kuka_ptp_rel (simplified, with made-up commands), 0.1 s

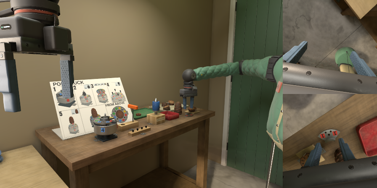R joints 96 86 -102 132 -94 86 93, 524 -454 63, 0 -1 -100, 74 68 -1, 45. L joints -23 122 20 99 118 -80 19, 705 565 295, 0 0 -100, 0 -100 0, 110. Torso joints 628. Base. Camera 447 827 350, 30 -94 -16, -95 -30 -1

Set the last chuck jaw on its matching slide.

R: PTP_REL {A1 -0.80, A2 0.06, A3 -0.32, A4 -0.11, A5 -0.67, A6 -1.13, A7 -0.10}
